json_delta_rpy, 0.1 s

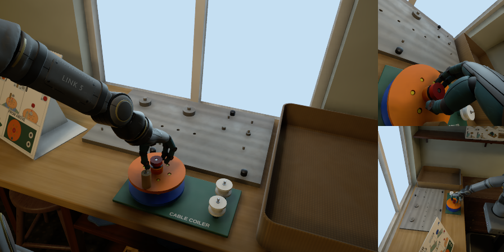R 469 -63 101, -1 0 -100, 85 -53 -1, 35, tips 13 15 105, 20 63 105, 5 63 105. Base. Camera -70 -318 613, 78 26 -56, 34 -94 4

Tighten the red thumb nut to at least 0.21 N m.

{"arm": {"position": {"x": 0.3, "y": -0.3, "z": 0.3}, "rotation": {"roll": 0.1, "pitch": 0.2, "yaw": 2.9}}}
